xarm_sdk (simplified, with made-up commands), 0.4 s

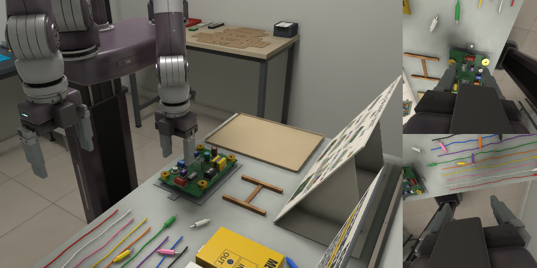R 299 -428 244, 0 1 -100, 0 -100 -1, 94. L 348 -155 112, 1 -1 -100, -100 1 -1, 60. Base. Camera 833 -740 606, -50 71 -50, 82 57 -2
right.set_servo_cartesian([298.7, -427.6, 243.8, -179.6, 0.2, 0.0])
right.set_gripper_position(850)
left.set_servo_cartesian([347.7, -154.5, 112.0, -179.5, -0.3, -90.6])
left.set_gripper_position(547)
base.move(0.0, 0.0, 0.0)

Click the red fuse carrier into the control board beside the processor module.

right.set_servo_cartesian([298.8, -427.7, 243.5, -179.6, 0.1, 0.0])
left.set_servo_cartesian([347.4, -154.2, 177.4, -180.1, -0.3, -90.6])
base.move(-0.1, 0.0, 0.0)
